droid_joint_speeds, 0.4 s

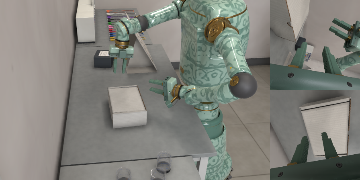R joints 81 -10 -67 68 103 -125 20, 504 109 201, 13 8 -99, -99 -6 -14, 30. L joints 36 80 -89 134 -82 -42 63, 355 186 150, 73 -67 -9, 12 0 99, 35. Torso joints 328. Base. Camera 624 1381 856, -13 -85 -51, -99 15 1

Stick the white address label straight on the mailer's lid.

[0.01, -0.06, 0.00, -0.07, -0.02, 0.02, -0.02, 0.73, 0.00, 0.00, 0.00, 0.00, -0.01, 0.00, 0.01, 0.68, 0.000, 0.003, -0.022, 0.000]
